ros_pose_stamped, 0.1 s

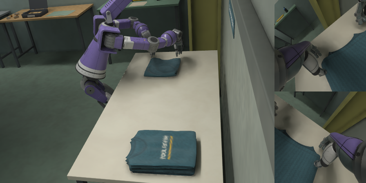R 637 16 866, -7 -14 -99, 46 87 -16, 54, tips 15 12 124, 21 81 125, 4 81 125, -13 82 122. L 437 109 868, -8 -14 -99, -50 -85 16, 55, tips 15 -12 124, 21 -81 125, 4 -82 126, -13 -82 121. Base. Camera -114 -2184 1858, 14 86 -50, 97 -23 -13
right_pose: {position: {x: 0.6369, y: 0.0159, z: 0.8663}, orientation: {x: -0.238, y: -0.968, z: 0.076, w: 0.018}}
right_gripper: {position: 0.0538}
right_thumb: {thumb_x: 0.0150, thumb_y: 0.0125, thumb_z: 0.1241}
right_index: {index_x: 0.0213, index_y: 0.0814, index_z: 0.1254}
right_middle: {middle_x: 0.0039, middle_y: 0.0812, middle_z: 0.1252}
right_ring: {ring_x: -0.0126, ring_y: 0.0819, ring_z: 0.1219}
left_pose: {position: {x: 0.4366, y: 0.1094, z: 0.8675}, orientation: {x: 0.962, y: -0.262, z: -0.022, w: 0.076}}
left_gripper: {position: 0.0547}
left_thumb: {thumb_x: 0.0154, thumb_y: -0.0118, thumb_z: 0.1244}
left_index: {index_x: 0.0209, index_y: -0.0814, index_z: 0.1254}
left_middle: {middle_x: 0.0038, middle_y: -0.0816, middle_z: 0.1257}
left_ring: {ring_x: -0.0128, ring_y: -0.0820, ring_z: 0.1214}
base: {forward: 0.0000, left: 0.0000, turn_left: 0.000}

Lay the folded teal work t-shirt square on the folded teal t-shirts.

right_pose: {position: {x: 0.6367, y: 0.0169, z: 0.8603}, orientation: {x: -0.234, y: -0.969, z: 0.076, w: 0.018}}
right_thumb: {thumb_x: 0.0151, thumb_y: 0.0125, thumb_z: 0.1241}
right_index: {index_x: 0.0212, index_y: 0.0809, index_z: 0.1254}
right_middle: {middle_x: 0.0039, middle_y: 0.0813, middle_z: 0.1252}
right_ring: {ring_x: -0.0125, ring_y: 0.0820, ring_z: 0.1219}
left_pose: {position: {x: 0.4419, y: 0.1084, z: 0.8635}, orientation: {x: 0.961, y: -0.263, z: -0.022, w: 0.077}}
left_gripper: {position: 0.0546}
left_thumb: {thumb_x: 0.0154, thumb_y: -0.0117, thumb_z: 0.1244}
left_index: {index_x: 0.0209, index_y: -0.0812, index_z: 0.1254}
left_middle: {middle_x: 0.0038, middle_y: -0.0819, middle_z: 0.1258}
left_ring: {ring_x: -0.0127, ring_y: -0.0822, ring_z: 0.1214}
base: {forward: 0.0001, left: 0.0000, turn_left: 0.000}
